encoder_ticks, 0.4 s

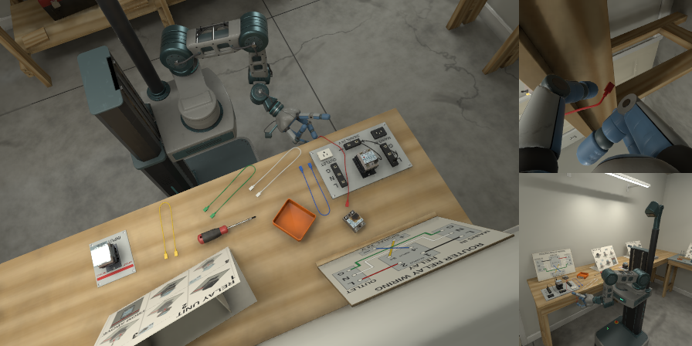R joints -88 107 73 116 69 -49 -36, 411 -199 794, 47 -81 -35, 71 58 -40, 34, tips 0 -27 158, -24 0 99, 0 26 157, -126 0 136. Torso joints 574. Base. Camera 77 -739 1996, 8 38 -92, 93 -37 -7
1050,3268,2879,3365,2830,1488,1640,34,0,-27,158,-24,0,99,0,26,157,-126,0,136,574,0,0,2048

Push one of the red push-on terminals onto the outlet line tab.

1062,3266,2882,3359,2824,1480,1629,34,0,-27,157,-23,0,99,0,26,158,-126,0,136,574,0,0,2048
